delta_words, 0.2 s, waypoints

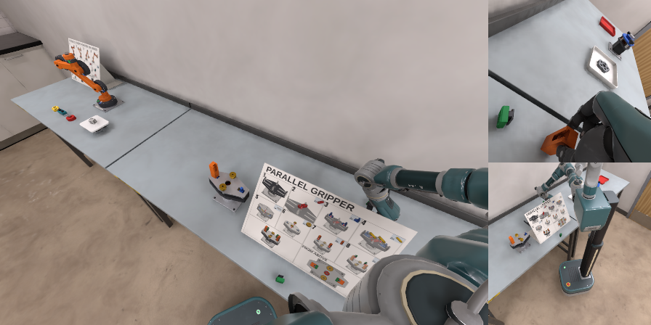R 482 654 292, -1 100 1, 81 1 -58, 8, tips 15 30 124, 15 62 125, 6 44 69, -10 40 61, -21 40 55. Base. Camera 1517, 0 76 65, 100 0 0

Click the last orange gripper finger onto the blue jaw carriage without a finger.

R right 0 close 8t504531487i506470486m500500497r500500498l500500498 B500500500
